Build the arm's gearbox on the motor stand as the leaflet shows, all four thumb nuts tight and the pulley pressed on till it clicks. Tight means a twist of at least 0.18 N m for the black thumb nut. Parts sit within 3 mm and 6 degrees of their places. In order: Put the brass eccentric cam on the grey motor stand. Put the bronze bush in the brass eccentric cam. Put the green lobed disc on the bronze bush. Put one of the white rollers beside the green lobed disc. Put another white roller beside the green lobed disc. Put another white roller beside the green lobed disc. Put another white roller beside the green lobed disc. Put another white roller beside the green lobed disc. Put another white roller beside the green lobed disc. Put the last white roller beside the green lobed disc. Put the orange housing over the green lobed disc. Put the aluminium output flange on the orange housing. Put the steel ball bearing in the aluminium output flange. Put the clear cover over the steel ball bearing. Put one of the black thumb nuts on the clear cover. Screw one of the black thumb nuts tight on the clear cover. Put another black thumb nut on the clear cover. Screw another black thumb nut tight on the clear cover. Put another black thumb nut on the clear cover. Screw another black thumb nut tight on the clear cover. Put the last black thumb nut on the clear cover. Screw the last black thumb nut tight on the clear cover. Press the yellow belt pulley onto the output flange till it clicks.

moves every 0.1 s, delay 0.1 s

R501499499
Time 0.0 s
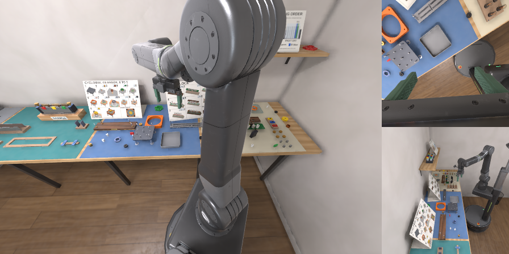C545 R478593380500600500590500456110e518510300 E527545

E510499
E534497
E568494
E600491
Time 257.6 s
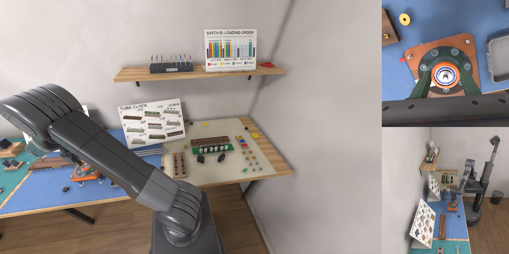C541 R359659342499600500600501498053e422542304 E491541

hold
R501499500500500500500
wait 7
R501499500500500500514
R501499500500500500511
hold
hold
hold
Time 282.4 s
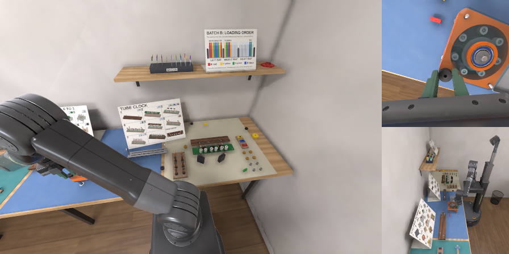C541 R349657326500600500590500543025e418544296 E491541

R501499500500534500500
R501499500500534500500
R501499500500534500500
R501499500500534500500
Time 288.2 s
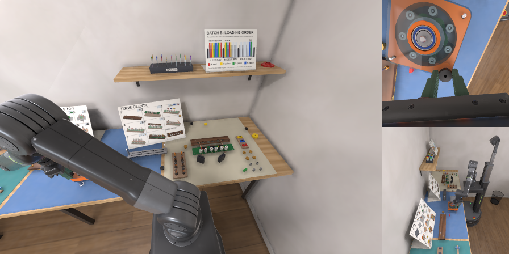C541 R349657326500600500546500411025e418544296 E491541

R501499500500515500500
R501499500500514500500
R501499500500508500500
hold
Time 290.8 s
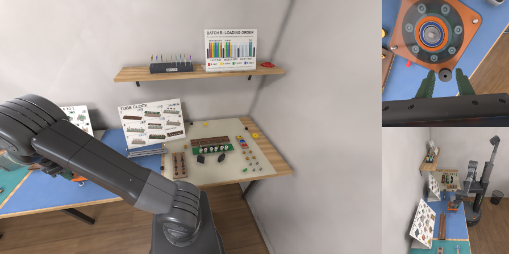C541 R349657326500600501574500433039e418544296 E491541

R501499500500470500500
R501499499500470500500
R501500500500470500500
R501499500500470500500
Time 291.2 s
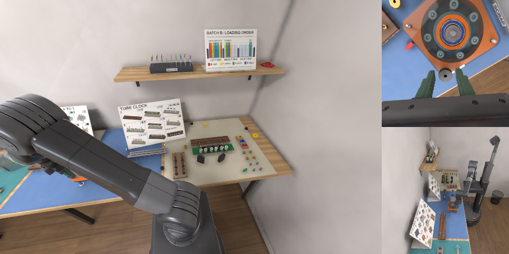C541 R349657326500600500596501474039e418544295 E491541

R501499500500470500500
R501499500500469500500
R501500500500469500500
R501500500500470500500
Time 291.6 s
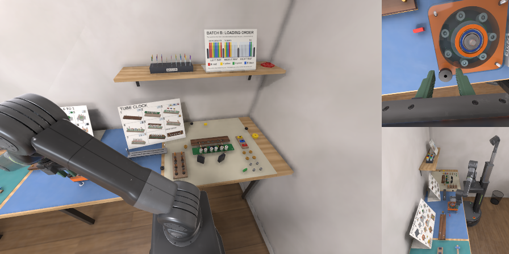C541 R348657326500600500598500520039e418544295 E491541

R501499500500470500500
R501499500500470500500
R501499500500470500500
R501499500500470500500
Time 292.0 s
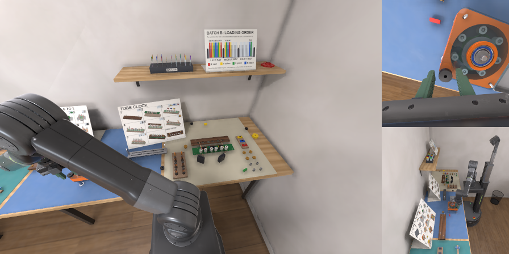C541 R348657326500600500579500562039e418544296 E491541

R501499500500470500500
R501499500500470500500
R501499500500470500500
R501499499500469500500
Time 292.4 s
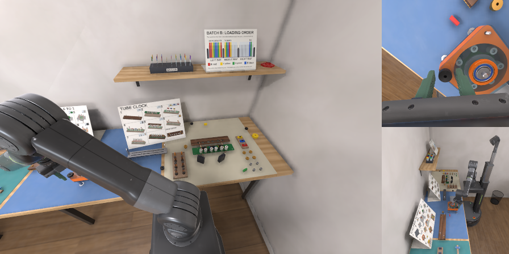C541 R348657326500600500543500590039e418544296 E491541

R501500499500469500500
R501500500500470500500
R501499500500470500500
R501499500500470500500
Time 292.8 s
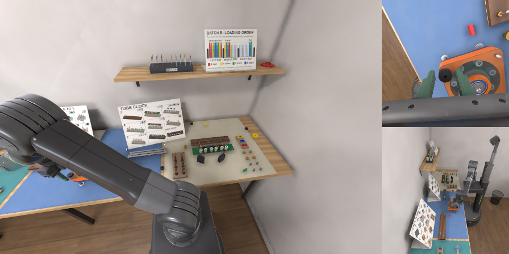C541 R348657326500600500497500600039e418544296 E491541

R501499500500473500500
R501499500500484500500
hold
hold
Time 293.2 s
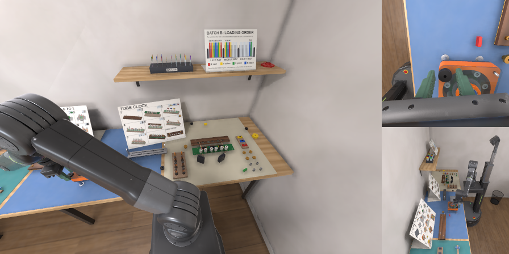C541 R348657326500600500472501596039e418544296 E491541

hold
R501500499500500500500
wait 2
R502499500500500500493
hold
R501499500
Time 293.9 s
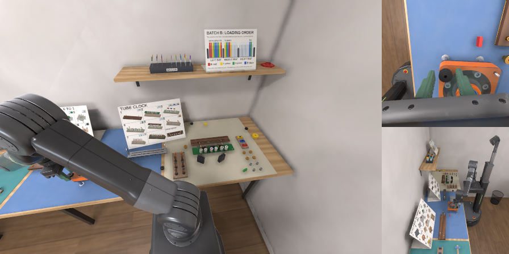C541 R348657326500600499472501596039e418544296 E491541

R501499500500500500504
R501499500500500500493
hold
hold
R501499500500500500504
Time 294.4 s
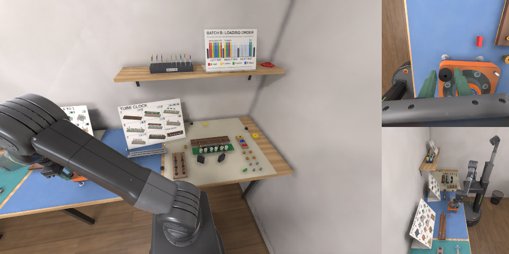C541 R348657326501600499472501596026e418544296 E491541

R501499500500500500493
hold
hold
hold
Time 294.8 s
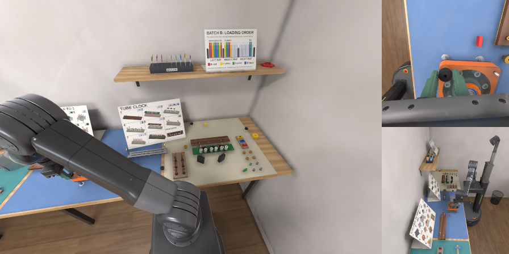C541 R348657326501600499472501596025e418544296 E491541

hold
hold
R501500499500500501493
R501500499500500501504
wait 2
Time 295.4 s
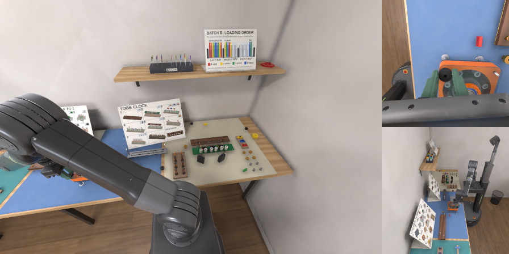C541 R348657326500600500472500596025e418544295 E491541

hold
R501500500
hold
hold
hold
R501499500
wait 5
R501499500500504500500
R501499500500518500500
R501499499500532500500
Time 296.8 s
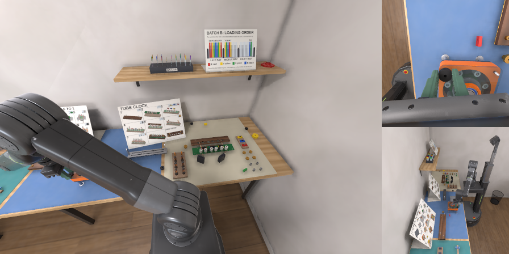C541 R348657326500600500478500597025e418544296 E491541

R501499499500538500500
R501499499500539500500
R501499499500539500500
R501499500500539500500
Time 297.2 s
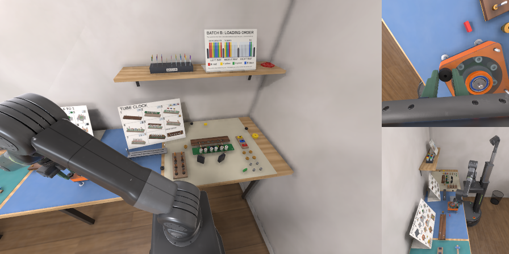C541 R348657326500600500534500594025e418544295 E491541

R500499500500540500500
R500499500500540500500
R500499500500539500500
R501499499500539500500
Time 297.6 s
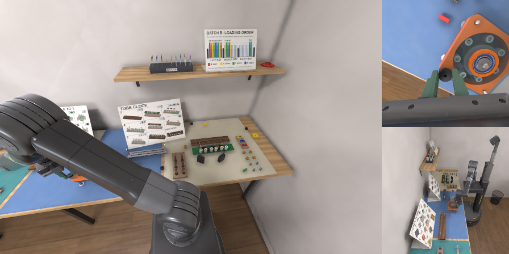C541 R348657326500600500577500564025e418544296 E491541

R501499499500539500500
R501499500500539500500
R501499500500539500500
R501499500500539500500
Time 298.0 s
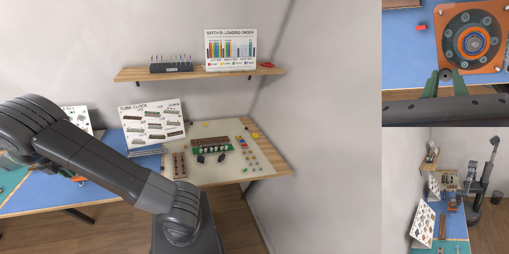C541 R349657326500600500600500502025e418544295 E491541

R501499500500539500500
R501499500500539500500
R501499500500539500500
R501499500500539500500
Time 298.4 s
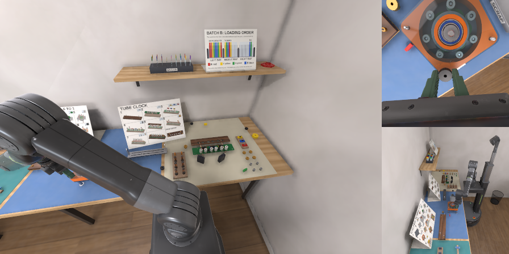C541 R349657326500600500584500446025e418544296 E491541

R501499500500539500500
R501499500500539500500
R501499500500536500500
R501499500500521500500
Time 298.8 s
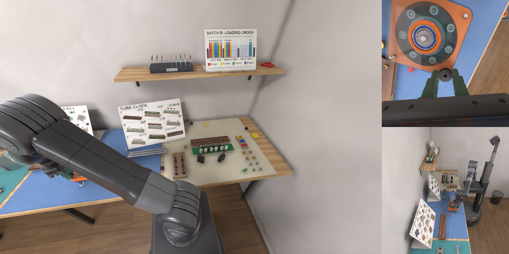C541 R349657326500600500539500408025e418544296 E491541

hold
hold
R501499500500500500515
R501499500500500500514
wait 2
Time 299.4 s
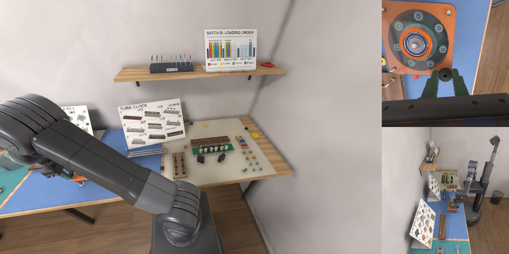C541 R349657326500600500528500404025e418544296 E491541

hold
hold
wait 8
R501499500500497500500
R501499500500486500500
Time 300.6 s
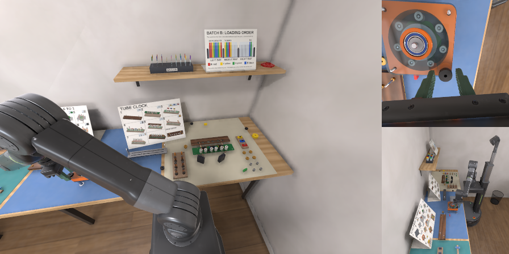C541 R349657326500600500529500404039e418544296 E491541

R501500500500475500500
R501500499500470500500
R501499499500469500500
R502499500500470501500
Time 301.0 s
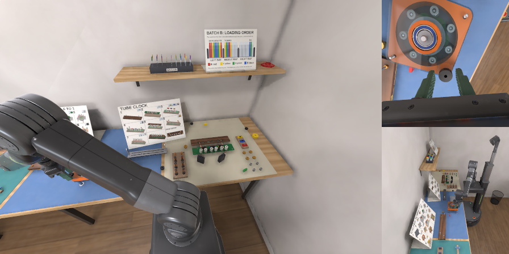C541 R349657326500600500562500422039e418544296 E491541

R502499500500470501500
R501499500500470500500
R500499500500470499500
R501500500500470500500
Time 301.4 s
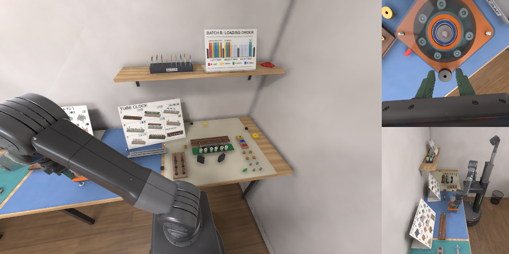C541 R349657326500600500591500458039e418544296 E491541

R501499499500470500500
R501499499500470500500
R501499500499469500500
R501499500499469500500
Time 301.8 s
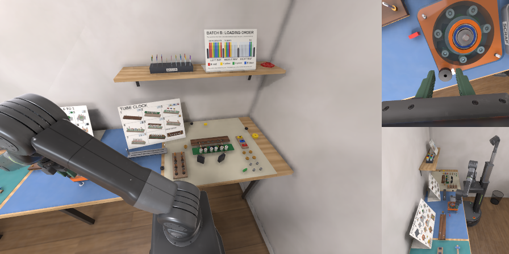C541 R348657326500600500600500503039e418544296 E491541

R501499500500470500500
R501500500500470500500
R501500500500470500500
R501499500500470500500
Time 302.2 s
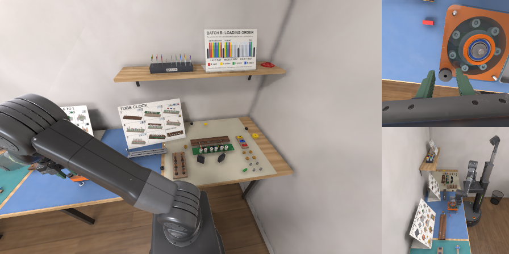C541 R348657326500600499588500547039e417544296 E491541

R501499500500470500500
R501499500500470501500
R502499500500470501500
R502499500500470500500
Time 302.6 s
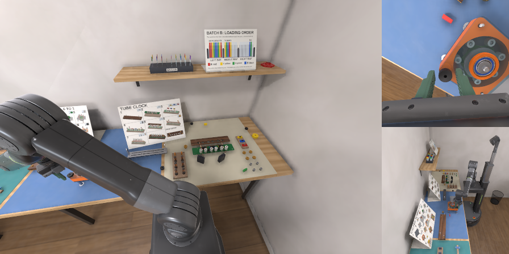C541 R348657326500600499558501582039e418544296 E491541

R501499500500470500500
R500499500500469500500
R501499500500469500500
R501500499500470500500
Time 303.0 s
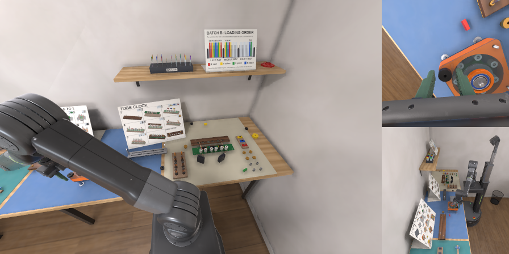C541 R348657326500600499514501599039e418544296 E491541

R501500499500470500500
R501499500500473500500
R501499500500484500500
hold
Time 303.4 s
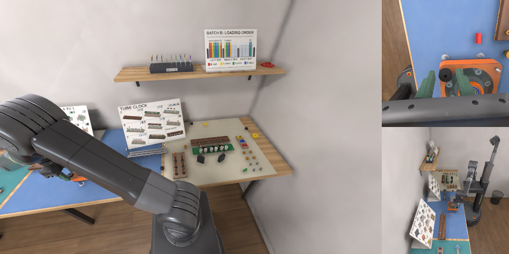C541 R348657326501600499473501596039e418544296 E491541

hold
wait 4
R501499500500500500493
hold
hold
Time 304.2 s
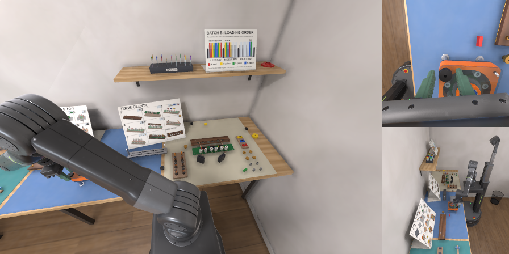C541 R348657326501600499472501596039e418544296 E491541

R501499500500500500504
R501499500500500500504
R501499500500500500504
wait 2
R501500499500500501504
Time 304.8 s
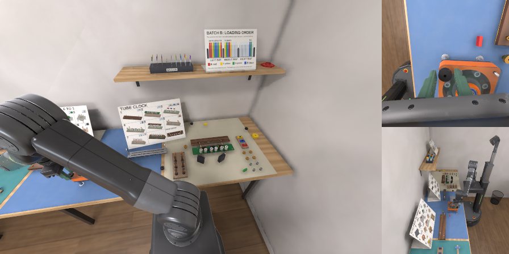C541 R348657326501600499472501596033e418544296 E491541

hold
hold
R501499500500500500493
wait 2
R501499500500500500504
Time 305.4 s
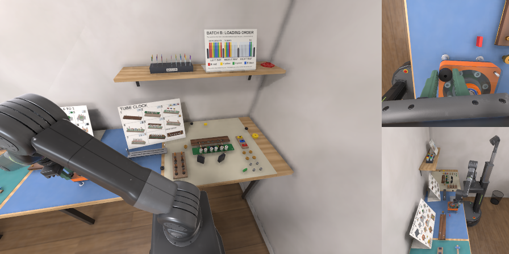C541 R348657326501600499472501596027e418544296 E491541

hold
R501499500500500500504
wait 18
R501499500500504500500
R501499500500518500500
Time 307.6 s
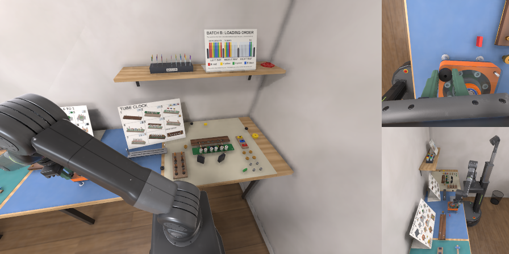C541 R348657326501600499472501596025e418544296 E491541

R501499500500532500500
R501499500500538500500
R501499500500539500500
R501499500500539500500
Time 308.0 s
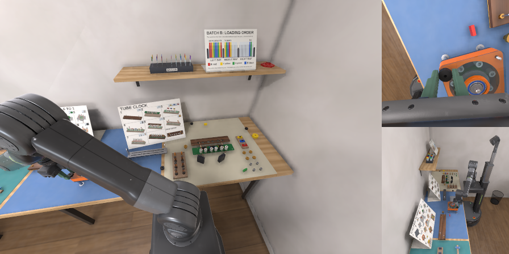C541 R348657326500600499520501598025e418544296 E491541

R501499500500539500500
R501499500500539500500
R501499500500539500500
R501499500500539499500
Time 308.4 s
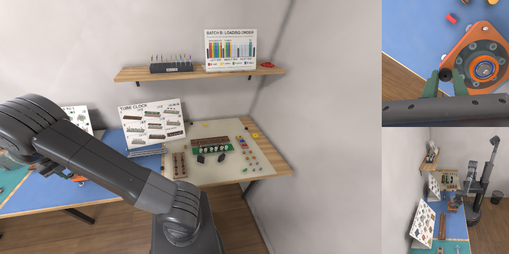C541 R348657326500600499571501570025e418544296 E491541

R501499500500539499500
R501499500501539500500
R501499500501539500500
R501499500500539500500
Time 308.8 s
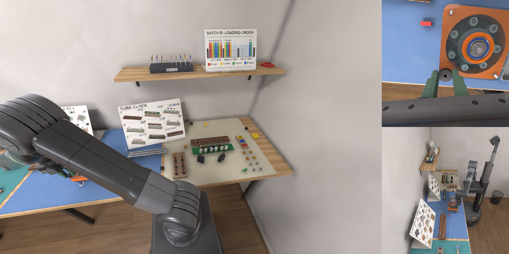C541 R348657326500600500598500518025e418544296 E491541

R501499500500540500500
R501499500500540500500
R501499500500539500500
R501499500500539500500
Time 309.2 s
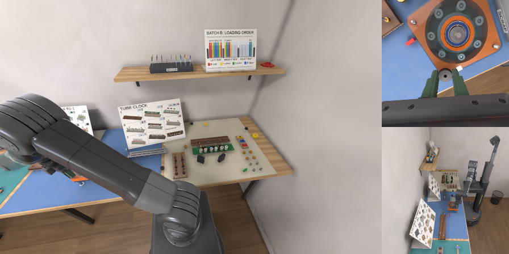C541 R349657326500600500591500459025e418544296 E491541

R501499500500539500500
R501499500500539500500
R501499500500539500500
R501499500500535500500
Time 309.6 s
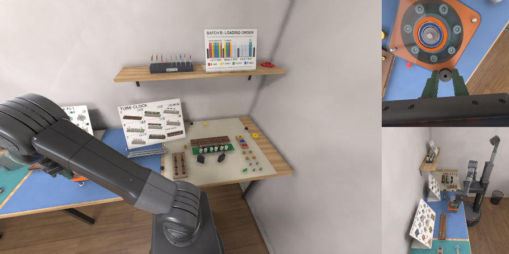C541 R349657326499600500552500415025e418544296 E491541

R501499500500521500500
hold
hold
R501499500500500500515
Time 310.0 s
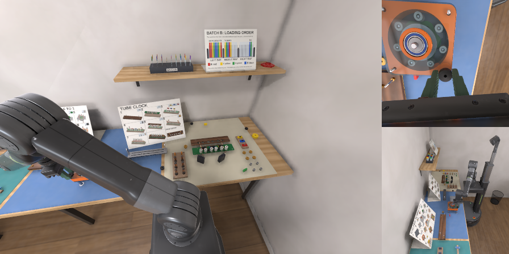C541 R349657326500600500528500404025e418544296 E491541

R501499500500500500514
hold
hold
hold
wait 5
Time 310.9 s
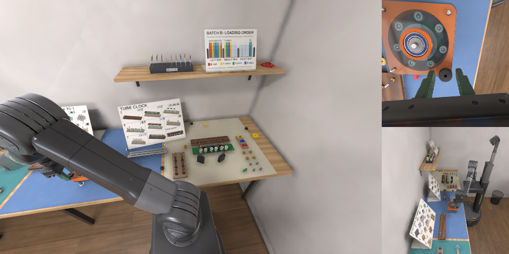C541 R349657326500600500528500404039e418544296 E491541

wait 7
R501499500500497500500
R501499500500486500500
R501500499500475500500
R501500499500470500500
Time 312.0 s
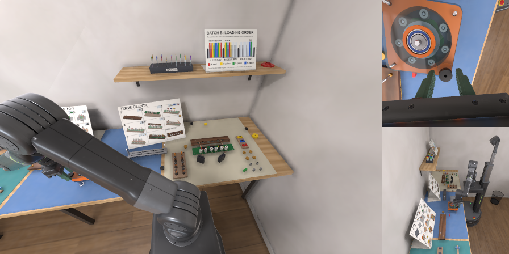C541 R349657326500600500547500412039e418544296 E491541

R501499500500469500500
R501499500500470501500
R501499500500470501500
R501499500500470500500
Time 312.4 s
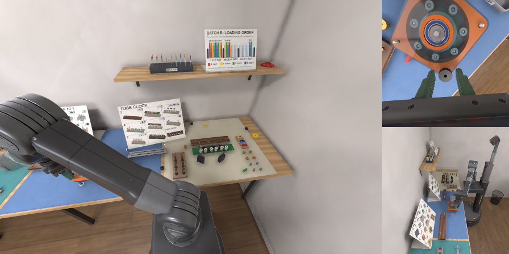C541 R349657326499600500582501443039e418544296 E491541

R501499500500470500500
R501500500500470500500
R501499500500470500500
R501499500500470500500
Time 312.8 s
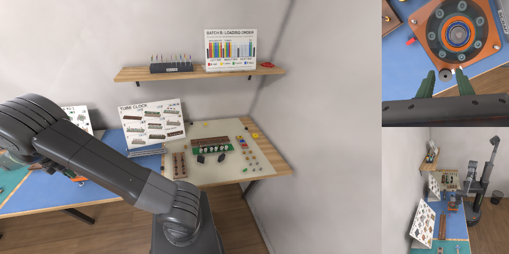C541 R348657326499600500599500485039e418544296 E491541

R501499500500469500500
R501499500500469500500
R501499500500470500500
R501499500500470500500
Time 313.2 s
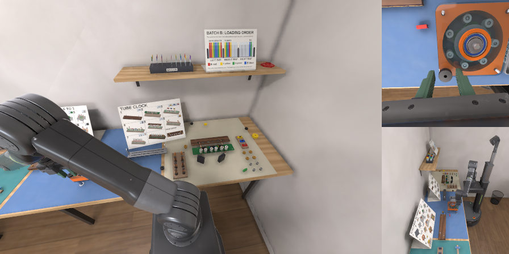C541 R348657326500600499595500531039e418544296 E491541

R501500499500470500500
R501500499500470500500
R502499500500470500500
R502499500500470500500
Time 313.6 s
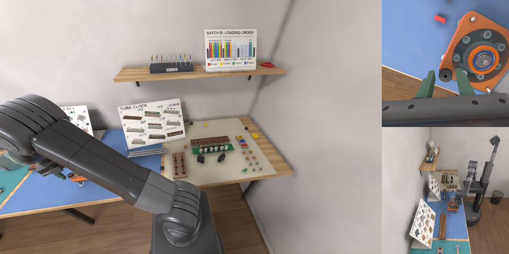C541 R348657326500600499571500571039e418544296 E491541

R501499500500470500500
R501499500500470500500
R501499500500469500500
R501499500500469500500
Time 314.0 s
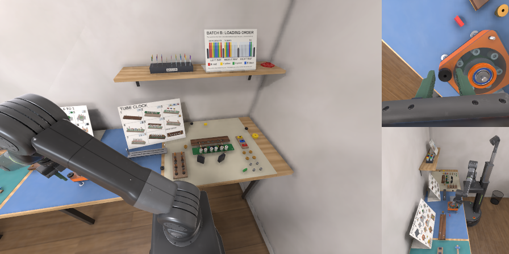C541 R348657326501600499531500595039e418544296 E491541

R501499499500470500500
R501499499500470500500
R501499500500470500500
R501500500500473500500
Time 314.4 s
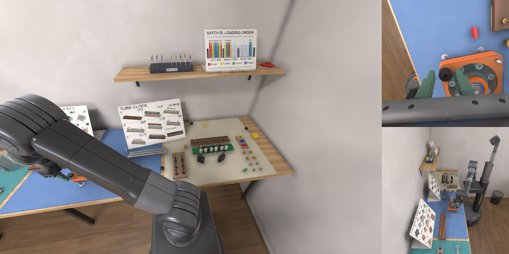C541 R348657326501600500486500599039e418544295 E491541

R501500500500484500500
hold
hold
hold
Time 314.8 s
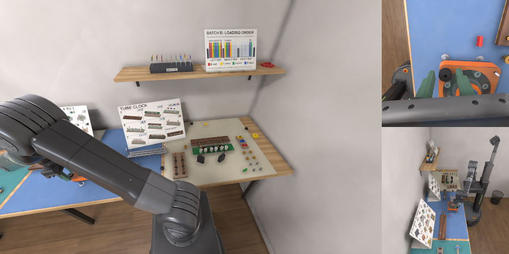C541 R348657326501600500472500596039e417544295 E491541

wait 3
R501499500500500500493
hold
hold
R501499500500500500504
hold
R501499499500500500493
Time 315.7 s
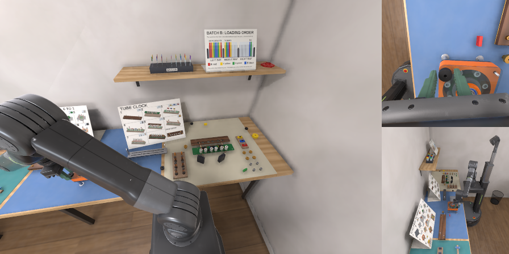C541 R348657326501600500472501596032e417544295 E491541

hold
hold
R501500500500500500504
hold
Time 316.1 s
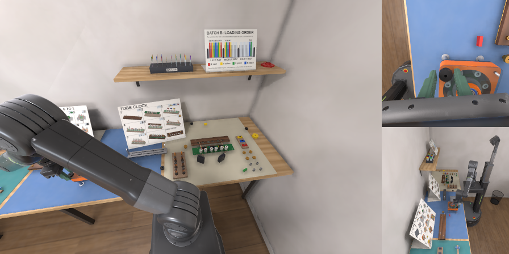C541 R348657326501600500472501596025e417544295 E491541

R501499500500500500493
hold
R501499500
hold
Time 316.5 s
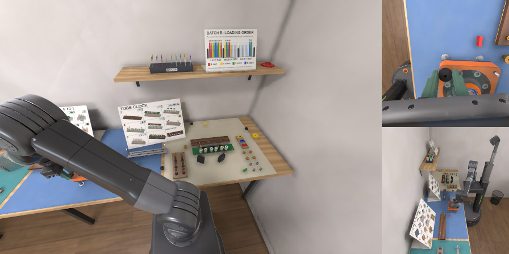C541 R348657326502600500472501596025e417544295 E491541

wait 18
R501499500500504501500
R501499500500518501500
R501499500500532500500
R501499499500538500500
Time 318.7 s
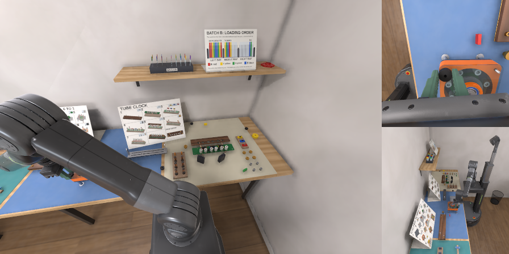C541 R348657326501600500490500600025e418544296 E491541

R501499499500539500500
R501499500500539500500
R501499500500539500500
R501499500500539500500
